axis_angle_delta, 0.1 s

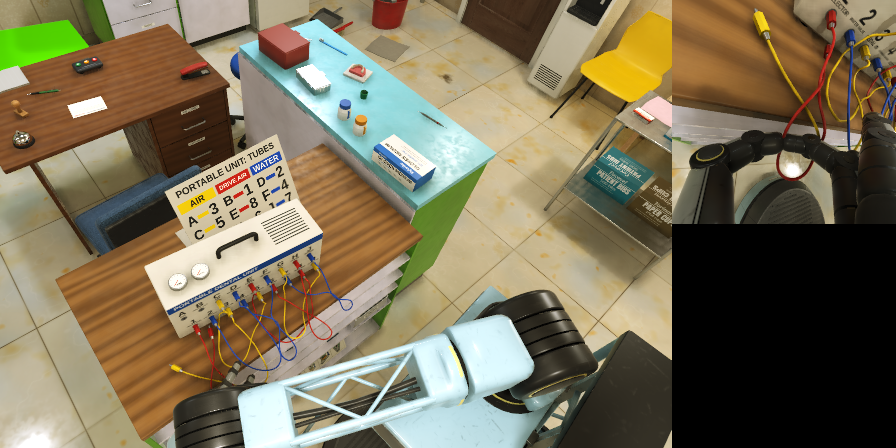R 536 366 -22, 60 -46 -66, -11 -86 49, 0, tips 0 -11 157, 30 108 170, 0 6 159, -30 102 174. Base. Camera 147 449 1303, 36 -47 -80, -70 -71 9

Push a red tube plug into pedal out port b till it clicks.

position: -0.6 0.0 1.4; thumb: 0.0 1.3 -0.8; index: 0.0 0.1 -0.1; middle: 0.0 -2.2 -1.6; ring: 0.0 -0.2 0.1
base: 0.0 0.0 0.0
